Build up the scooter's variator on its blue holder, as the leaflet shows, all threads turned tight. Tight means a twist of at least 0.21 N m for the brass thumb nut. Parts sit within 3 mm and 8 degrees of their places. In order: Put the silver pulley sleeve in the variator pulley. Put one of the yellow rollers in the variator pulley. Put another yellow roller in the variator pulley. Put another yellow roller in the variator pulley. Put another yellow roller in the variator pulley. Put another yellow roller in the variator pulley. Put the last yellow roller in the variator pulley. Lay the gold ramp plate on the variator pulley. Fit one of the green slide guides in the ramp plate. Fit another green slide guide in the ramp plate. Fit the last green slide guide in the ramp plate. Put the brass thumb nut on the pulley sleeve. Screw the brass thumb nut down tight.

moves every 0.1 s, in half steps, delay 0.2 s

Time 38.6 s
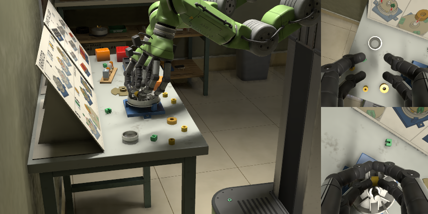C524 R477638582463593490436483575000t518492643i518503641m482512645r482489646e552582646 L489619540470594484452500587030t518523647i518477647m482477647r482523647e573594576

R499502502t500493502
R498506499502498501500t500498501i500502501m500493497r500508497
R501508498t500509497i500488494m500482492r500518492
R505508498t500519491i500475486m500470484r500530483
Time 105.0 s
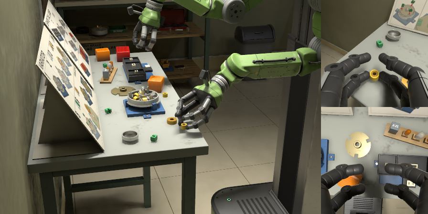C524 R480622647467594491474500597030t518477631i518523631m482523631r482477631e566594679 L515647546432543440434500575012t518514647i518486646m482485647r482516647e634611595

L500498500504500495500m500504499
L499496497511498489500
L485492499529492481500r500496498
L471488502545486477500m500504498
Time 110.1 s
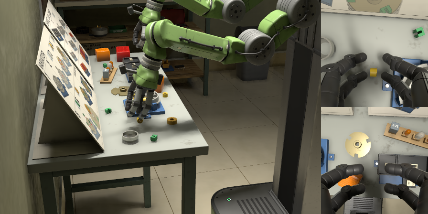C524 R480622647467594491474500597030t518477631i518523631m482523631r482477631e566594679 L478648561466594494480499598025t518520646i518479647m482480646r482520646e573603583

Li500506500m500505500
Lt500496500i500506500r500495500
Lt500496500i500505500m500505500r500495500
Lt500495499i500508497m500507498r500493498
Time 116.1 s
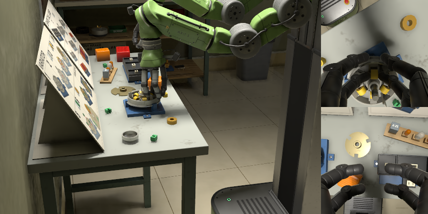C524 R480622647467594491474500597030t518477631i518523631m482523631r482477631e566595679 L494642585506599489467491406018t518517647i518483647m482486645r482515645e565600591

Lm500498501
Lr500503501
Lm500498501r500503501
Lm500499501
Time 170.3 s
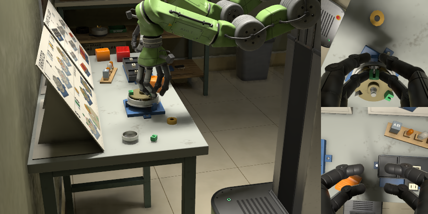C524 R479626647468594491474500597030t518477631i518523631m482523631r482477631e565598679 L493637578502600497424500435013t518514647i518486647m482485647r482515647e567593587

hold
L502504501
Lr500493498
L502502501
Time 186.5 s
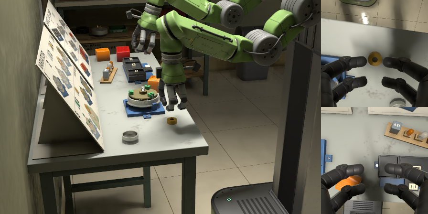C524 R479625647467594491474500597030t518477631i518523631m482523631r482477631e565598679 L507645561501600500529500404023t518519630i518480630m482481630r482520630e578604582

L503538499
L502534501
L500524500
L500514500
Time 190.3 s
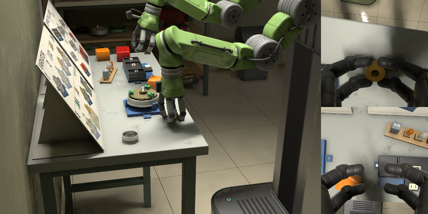C524 R479625647467594491474500597030t518477631i518523631m482523631r482477631e565598679 L506655561501600500531500405008t519511629i518488630m482490630r482512630e579607582

L466438545500400500500
L460440553500392500500
L457444556500390500500
L454448557500390500500
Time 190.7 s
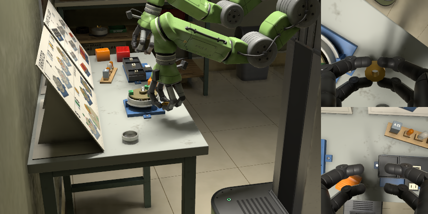C524 R479625647467594491474500597030t518477631i518523631m482523631r482477631e565598679 L501645567500600500574500432008t519511629i518488630m482490630r482512630e573605583

L453456561502390501500
L452466563502392501500
L456484558500400500500
L464504548500414500500
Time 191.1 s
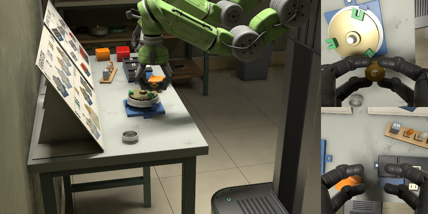C524 R479626647467594491474500597030t518477631i518523631m482523631r482477631e565598679 L492635579500600500600500505008t519511629i518488630m482490630r482512630e563600586

L480516531501440503500
L492516514501468503500
L501512503
hold
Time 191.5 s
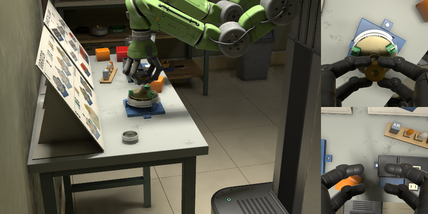C524 R479626647467594491474500597030t518477631i518523631m482523631r482477631e565598679 L484635589501600500580500560008t519511629i518488630m482490630r482512630e556599590

hold
L502496501
hold
L500502500
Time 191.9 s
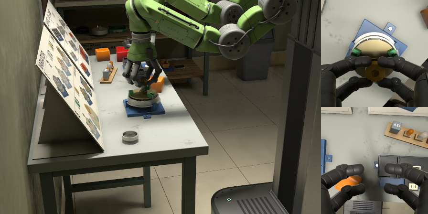C524 R479625647467594491474500597030t518477631i518523631m482523631r482477631e565598679 L484636589500600500577500564008t519511629i518488630m482490630r482512630e556600590

L501506498
L501508498
L503510499
L503508499
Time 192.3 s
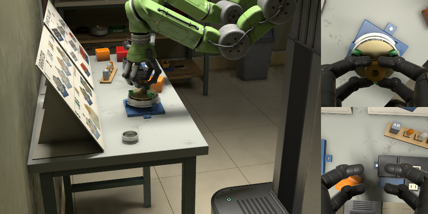C524 R479626647468594491474500597030t518477631i518523631m482523631r482477631e565598679 L483637589500600500577500564008t519511629i518488630m482490630r482512630e556601590

L504508500
L504510500
hold
Lt499492494i500517489m500515489r500483489
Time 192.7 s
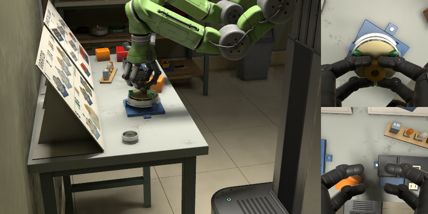C524 R479625647467594491474500597030t518477631i518523631m482523631r482477631e565598679 L483638589499600500577500564008t519511629i518488630m482490630r482512630e556601590

hold
L504510500501502498500
L504510500500536500500t499491494i500518488m500516489r500482489
L504510500500582500500
L504510500501610498500
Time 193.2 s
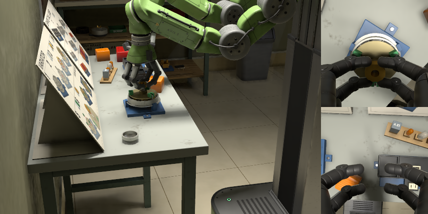C524 R479625647467594491474500597030t518477631i518523631m482523631r482477631e565598679 L483638589500600500577500564008t519512629i518488630m482490629r482512630e556601590

L505510498499618497500
L505510498498618499500
L505510498500618500500
L505510498501620498500
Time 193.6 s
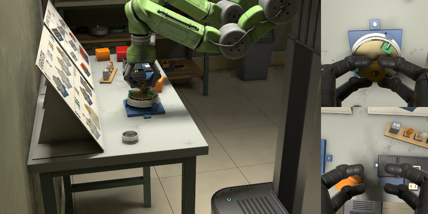C524 R479625647467594491474500597030t518477631i518523631m482523631r482477631e565598679 L483638589500600500600500503008t519512629i518488630m482490630r482512630e556600590

L506510496499620497500
L503510497498620499500
L505510498500618500500
L504510495500618500500i500519487m500517488r500482488
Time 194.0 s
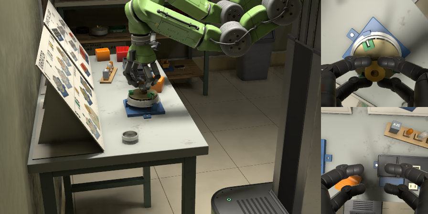C524 R479625647467594491474501597030t518477631i518523631m482523631r482477631e565598679 L483638589500600500569500428008t519511629i518488630m482490630r482512630e557598590

L506510496501620498500
L504510495498620499500
L503510497498618499500
L505512498500618500500
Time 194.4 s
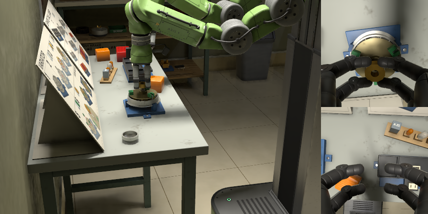C524 R479625647467594491474500597030t518477631i518523631m482523631r482477631e565598679 L483638589500600500493500400008t519512629i518488630m482490630r482512630e557596590

L505512498501620498500
L505512498501620498500
L505512498498618499500
L505512498500618500500
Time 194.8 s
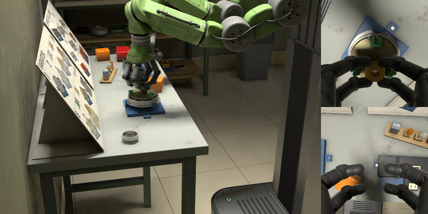C524 R479625647467594491474500597030t518477631i518523631m482523631r482477631e565598679 L483638589500600500422500438008t519512629i518488630m482490630r482512630e558594590

L505512498500620500500
L505512498500620500500
L505512498500618500500
L503512497501618498500t499490493m500518488r500481487
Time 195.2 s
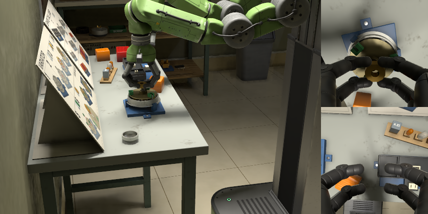C524 R479625647467594491474500597030t518477631i518523631m482523631r482477631e565598679 L483638589500600500401500516008t519512629i518488630m482490629r482512630e559591590

L505512498501620498500
L505512498500618500500
L504512500500618500500
L504512500498618499500
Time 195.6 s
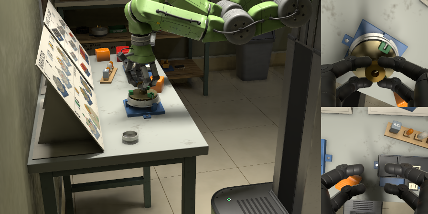C524 R479625647467594491474500597030t518477631i518523631m482523631r482477631e565598679 L483638589500600500445500584008t519512629i518488630m482490629r482512630e559588590

L504512500499616497500i500519487
L505512498501580498500t499493495i500515490m500514491r500484490
L506512496501532498500t500499498i500506496m500504497r500494496
L506512496501468498500t500504501i500496500m500495501r500503500
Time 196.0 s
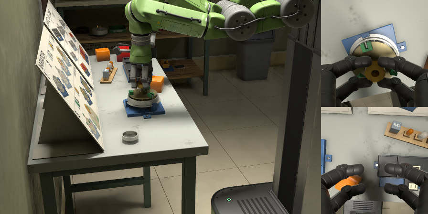C524 R479625647467594491474500597030t518477631i518523631m482523631r482477631e565598679 L483638589499600500524500597008t519512629i518488630m482490629r482513630e560585590

L505512498501414498500t500506502i500494501m500492502r500505501
L505510498500384500500t499506502i500493501m500491502r500506502
L503502499499378502500t499504502i500495502m500493502r500505502
L504498501500380500500t499501500i500499500m500498500r500502501
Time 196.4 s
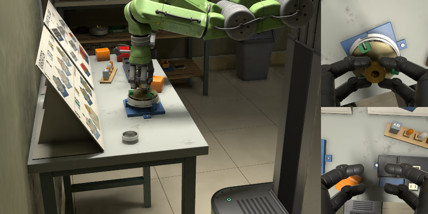C524 R479626647467594491474500597030t518477631i518523631m482523631r482477631e565598679 L483640589500600500512500599014t519515630i518486630m482487630r482514629e560586590

L504498501500380500500t500499500r500499500
L504498501500378500500i500501500m500501500r500499500
L502498501500378500500m500501500
L502498501500378500500
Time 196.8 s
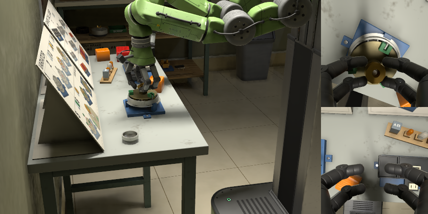C524 R479625647467594491474500597030t518477631i518523631m482523631r482477631e565598679 L483640589500600500432500573021t518518631i518482631m482481631r482518631e560590590

L502500501500378500500
L502500501500378500500
L502498501500378500500
L504498501500378500500
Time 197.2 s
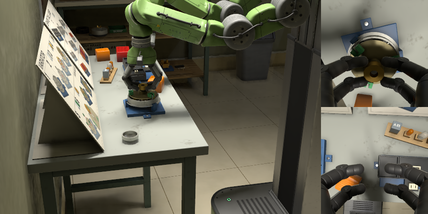C524 R479625647467594491474500597030t518477631i518523631m482523631r482477631e565598679 L483640589500600500400500496019t518517631i518482631m482482631r482518631e559593590

L503498499500378500500
L503500499501380498500
L503500499501380498500
L502498501500380500500
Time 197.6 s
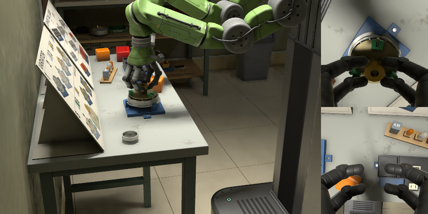C524 R479625647467594491474500597030t518477631i518523631m482523631r482477631e565598679 L484640589500600500439500421019t518517631i518482631m482482631r482518631e559596590

L502498501500378500500
L502498501500378500500
L502498501500378500500
L502498501500378500500
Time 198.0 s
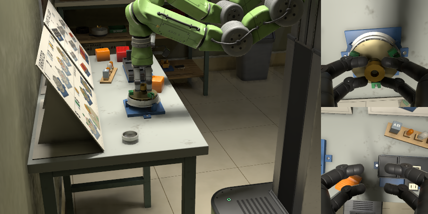C524 R479625647467594491474500597030t518477631i518523631m482523631r482477631e565598679 L484640589500600500520500402019t518517631i518482631m482482631r482518631e558598590

L503500499500378500500
L504500501500378500500
L502498501500378500500
L502498501500380500500
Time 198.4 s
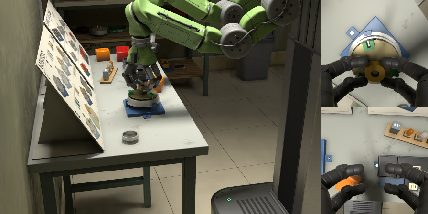C524 R479625647467594491474500597030t518477631i518523631m482523631r482477631e565598679 L484640589500600500588500452019t518517631i518482631m482482631r482518631e557600590

L503498499500380500500t500499500i500502500m500502500r500498500
L504500500500378500500t500495500i500505500m500505500r500495500
L502498501500380500500i500505500m500505500r500495500
L502498501500416500500t500496500i500505500m500505500r500495500
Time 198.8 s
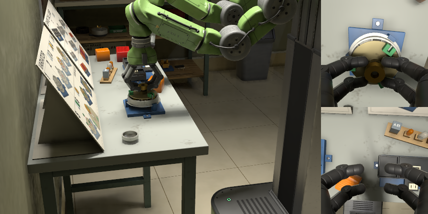C524 R479625647467594491474500597030t518477631i518523631m482523631r482477631e565598679 L484640589500600500594500535019t518517631i518483631m482482631r482517631e557602590

Lt500497500i500505500m500502500r500495500
Lt500497497i500507496m500508496r500493496
L504498501500500500500t500492493i500514490m500516490r500485490
Lt500490492i500516488m500518488r500483487
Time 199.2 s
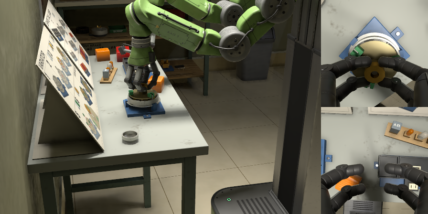C524 R479625647467594491474500597030t518477631i518523631m482523631r482477631e565598679 L484640589500600500558500581009t518513631i518488631m482486631r482512631e557602590

L502496501t500493496i500513492m500513492r500487492
L502494501499504502500t500494496i500513492m500512492r500487492
L502494501499540502500t500497498i500509495m500508495r500491495
L504498501500586500500i500507496m500507496r500492495
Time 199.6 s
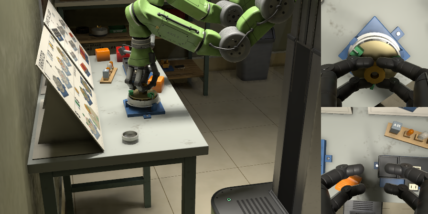C524 R479626647468594491474500597030t518477631i518523631m482523631r482477631e565598679 L484641589501600500558499582003t519510628i518491628m482491628r482509629e557602590

L502500501500614500500
L502500501500622500500t500496497i500509495m500508495r500490494
L502498501500622500500t500495497i500510494m500510494r500489493
L502496501500622500500t500494497i500511494r500488493
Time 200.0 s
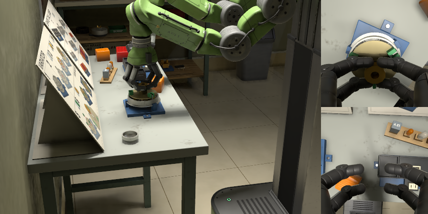C524 R479625647467594491474500597030t518477631i518523631m482523631r482477631e565598679 L484640589500600500590500544004t519511628i518491628m482491628r482510629e557602590

L502498501500622500500
L502498501500624500500t500495497
L504498500500622500500i500510494r500489494
L503498499500622500500
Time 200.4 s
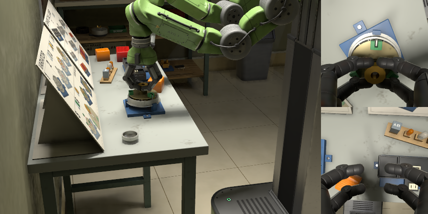C524 R479625647467594491474500597030t518477631i518523631m482523631r482477631e565598679 L483640589500600500592500460003t519510628i518491628m482491628r482510629e557600590

L502500501500622500500
L502498501500624500500
L504498501500622500500
L503498499499622502500
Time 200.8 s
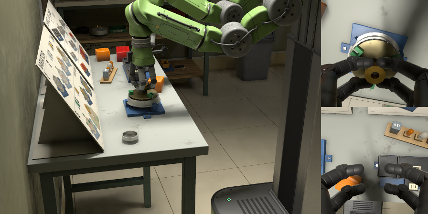C524 R479626647468594491474500597030t518477631i518523631m482523631r482477631e565598679 L484640589500600500528500404003t519510628i518491628m482491628r482510629e558599590

L502498501500622500500
L502498501500622500500
L502498501500622500500
L502500501500624500500
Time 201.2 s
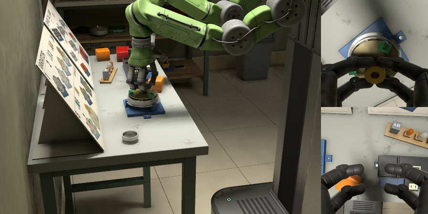C524 R479625647467594491474500597030t518477631i518523631m482523631r482477631e565598679 L484640589500600500445500416002t519510628i518491628m482491628r482510629e559596590

L502498501500624500500
Re498502499 L502498501500622500500e503478499
L502498501500622500500
L502498501502622501500
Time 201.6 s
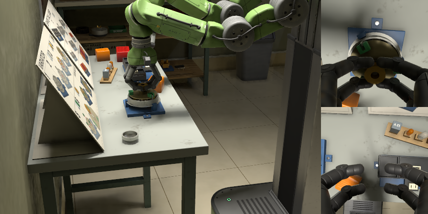C524 R479625647467594491474500597030t518477631i518523631m482523631r482477631e565598679 L484640589501600500401501489002t519510628i518491628m482491628r482510629e559594590

L502498501502622501500
L502498501499622502500
L502498501499622502500i500509495m500509495r500490494
L502498501500622500500
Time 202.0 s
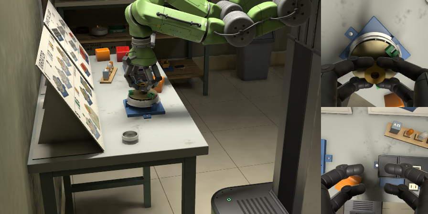C524 R479626647467594491474500597030t518477631i518523631m482523631r482477631e565598679 L484640589500600500427500568002t519510628i518491628m482491628r482510629e560590590

L502498501500622500500
L502498501500618500500
L502498501500582500500t500498499i500506497m500506497r500493496
L502498501500532500500t500503501i500499500m500499500r500500499
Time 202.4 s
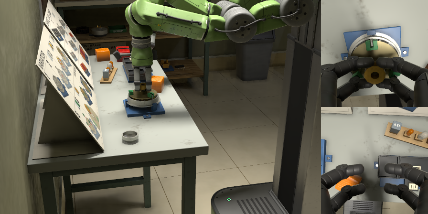C524 R479625647467594491474500597030t518477631i518523631m482523631r482477631e565598679 L484640589500600500505500600002t519510628i518491628m482491628r482510629e561587590

L502498501500466500500t500507503i500493502m500493502r500506502
L502498501500412500500t500507503i500491502m500492502r500507502
L501498503500384500500t500506502i500491502m500492502r500508502
L502500501500378500500t500502500i500494501r500506501
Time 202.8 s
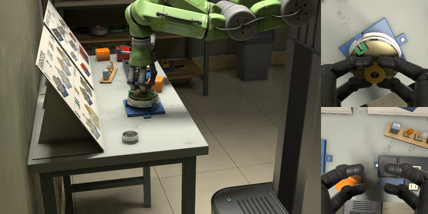C524 R479625647467594491474500597030t518477631i518523631m482523631r482477631e565598679 L484640589500600500532500595008t519513629i518489629m482489629r482512629e561586590

L502498501500378500500i500498500m500498500r500502500
L503498499500378500500i500501500r500499500
L502498501500378500500m500501500
L502500501498380499500
